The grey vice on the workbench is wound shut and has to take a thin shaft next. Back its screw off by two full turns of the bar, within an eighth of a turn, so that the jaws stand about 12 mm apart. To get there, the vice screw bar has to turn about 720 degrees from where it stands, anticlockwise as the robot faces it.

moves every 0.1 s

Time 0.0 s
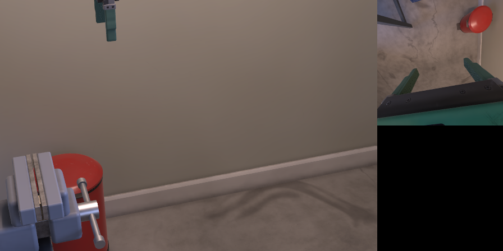C530 R455620564500600500468500595110e539564583

R500500500500500500460
R502502494499500502460
R505506484498500505460
R509511469497500510460
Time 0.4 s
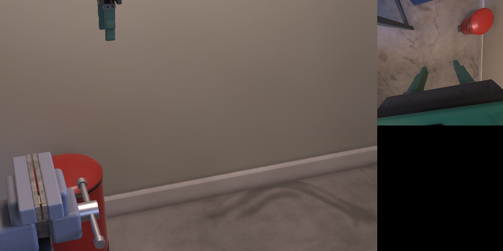C530 R456621559495600498468500595052e541566585

R512515456496500514460
R515517449495500516460e526534509
R515518447494500517500
R515517446493500517500
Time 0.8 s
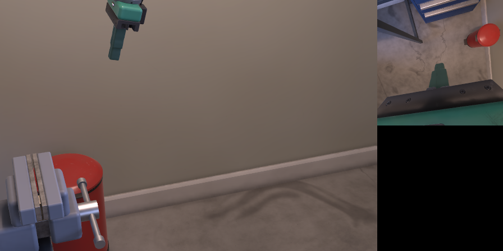C530 R462628539473596492468499595000e550579588

R515517445493500517500
R514516446494500517500e524535491
R514517446494499517500e523533487
R513516447494499517500e523532484
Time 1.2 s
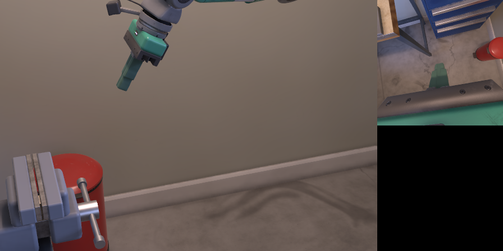C530 R467635517451586484468500595000e560594584

R513516446494500517500e523533479
R513516446494500518500e523533475
R513516445494500518500e524532472
R512516446494500517500
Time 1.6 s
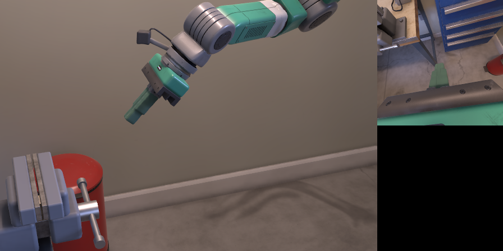C530 R473641495432570477468500595000e569607574

R510516446495500517500
R509516446495500517500
R508516445494500518500e524524457
R506516445494500518500e522520454
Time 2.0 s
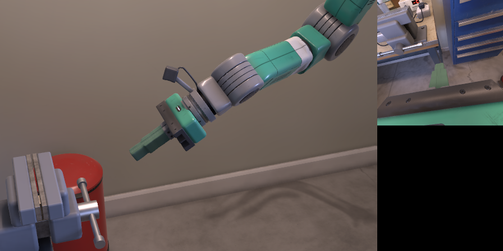C530 R476647473418550472468501595000e578617559

R503517445495500518500e517515452
R499518446495500517500e503507454
R493520448495500517500e483496459
R486517457496500515500
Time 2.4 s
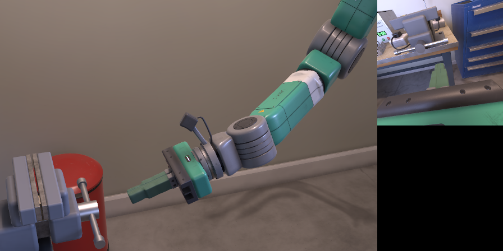C530 R475654451409527469468500595000e579620540

R480510469496500512500
R482504484497500508500
hold
hold
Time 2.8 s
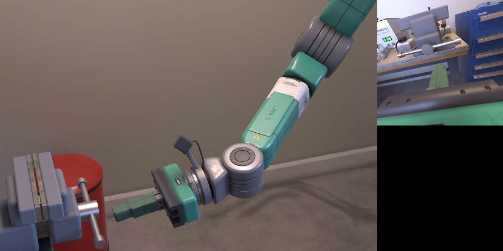C530 R470656445407517468468500595000e569616532

hold
hold
R499500500
hold
R493500500
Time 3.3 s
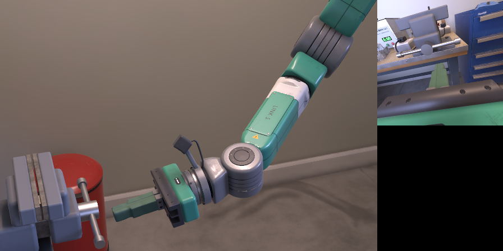C530 R470656445407517468468500595000e569615532

R484501500
R475501499
R473501498
R476497499
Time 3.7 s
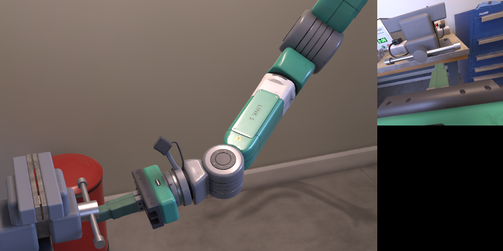C530 R461656444407517468468500595000e563611528

R481493503
R487489506
R493485508
R497480506
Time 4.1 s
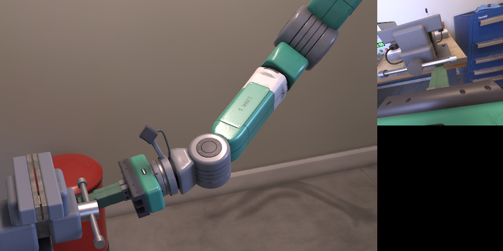C530 R456651447407517468468500595000e560610528

R499475504
R501469497
R503464490e497498506
R506466480
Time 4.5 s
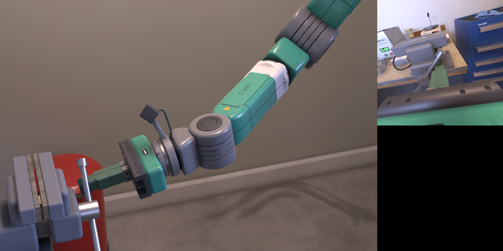C530 R457640445407518468468500595000e561610532

R508472471
R512485463
R513495460
R513508461
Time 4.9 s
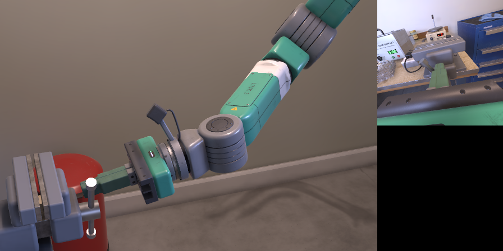C530 R461636433406518470469499595000e558608525

R513519463
R511529471
R509538484
R505541497
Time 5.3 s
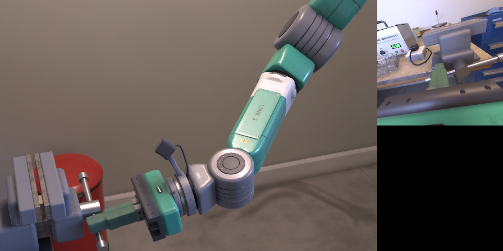C530 R463646424406516469469500595000e558604513

R501542509
R498537521
R493528531
R490516538
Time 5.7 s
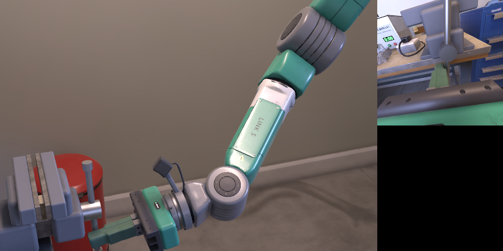C530 R462658432407516468467500595000e559604512

R489505542e499511538
R489493541e501512543
R490482539
R491471531
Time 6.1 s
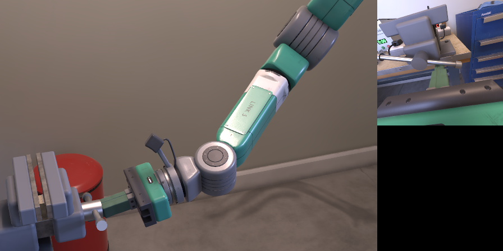C530 R458653445407518467467500594000e559609527

R494462515
R498460501
R501460491
R505466479e493494495
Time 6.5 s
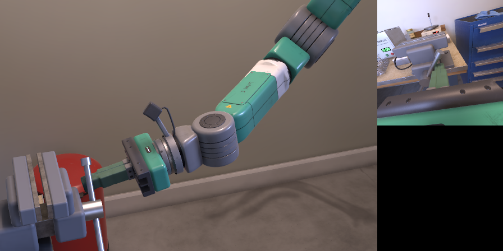C530 R458639445407519468468500595000e561611534

R509474469
R512487462
R514499460
R514512461
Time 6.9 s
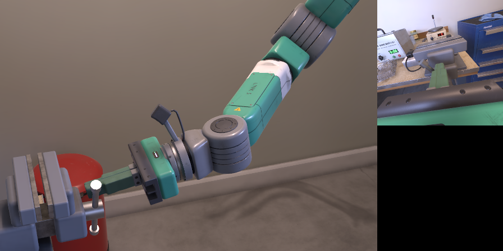C530 R462636433406518470469499595000e558608526

R513522464
R511532473
R507539487
R503541502
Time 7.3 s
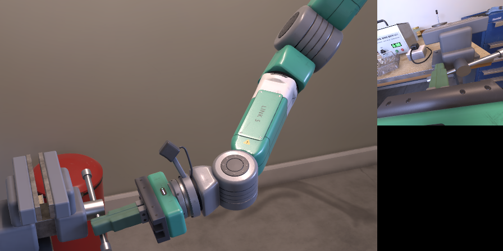C530 R465647425406516469469500595000e558605514

R499541513
R496535524
R493526533
R490513540e499509531
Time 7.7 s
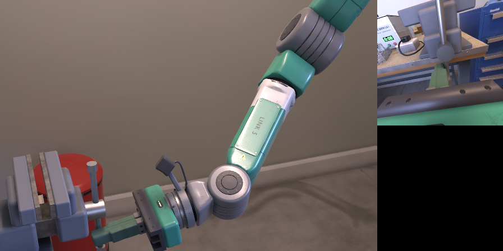C530 R463658433407516468467500594000e559605514

R489502542
R490492539
R491487534
R493483522
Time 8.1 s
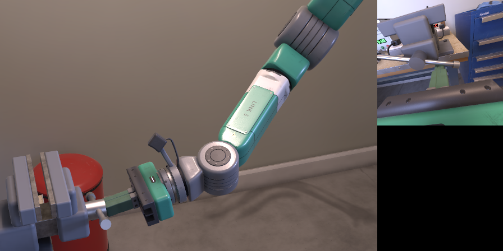C530 R459654446407518468467500594000e560609528

R496484511
R497490507
R498495503
hold
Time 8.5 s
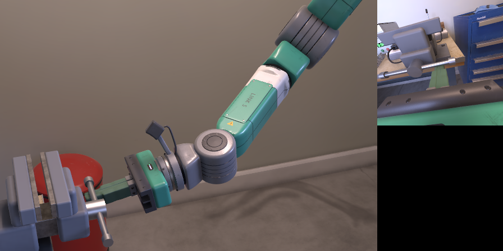C530 R459651448407518468468500595000e561611532

hold
R510499504
R523498507
R537497512e533520522
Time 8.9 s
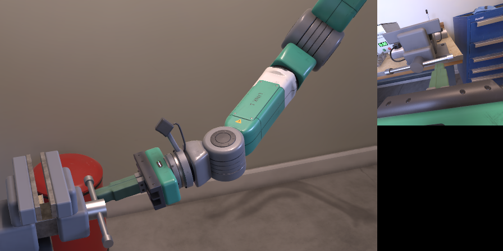C530 R464650450407518468468500595000e565613535

R543494513500500500540e544522522
R545492515500500500540e554523518
R545492514500500500540e555520514
R537492511500500501540e543513511
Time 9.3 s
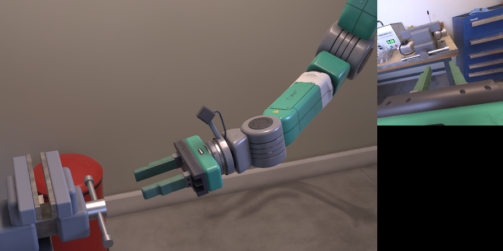C530 R482647456407518468468500595053e585622543

R527493509500500501540
R516496505500500501540
R507499502500500500527
hold
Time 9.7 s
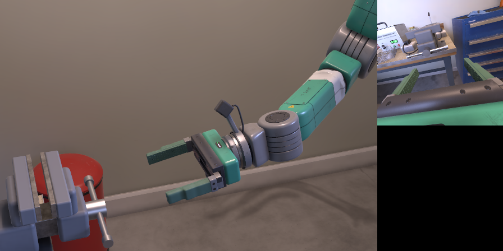C530 R488646458407518468468500595110e591623547

hold
hold
hold
hold
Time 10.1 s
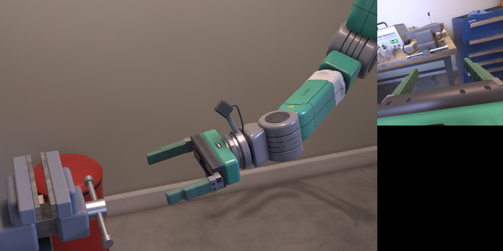C530 R488646458407518468468500595110e591623547

hold
hold
hold
hold
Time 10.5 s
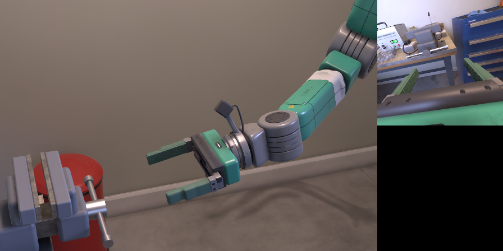C530 R488646458407518468468500595110e591623547

done
